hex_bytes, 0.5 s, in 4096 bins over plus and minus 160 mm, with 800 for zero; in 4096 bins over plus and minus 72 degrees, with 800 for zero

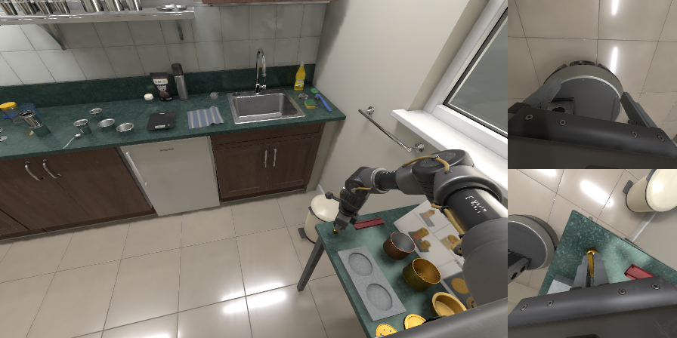R 357 781 463, 0 100 0, 58 0 81, 8. L -296 1100 -184, 0 99 11, 0 -11 99, 110. Base. Camera 1623, 0 69 72, 100 0 0

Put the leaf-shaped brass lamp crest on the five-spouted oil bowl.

73378F4F07B98BB99BFF9800800800800800800000800800800
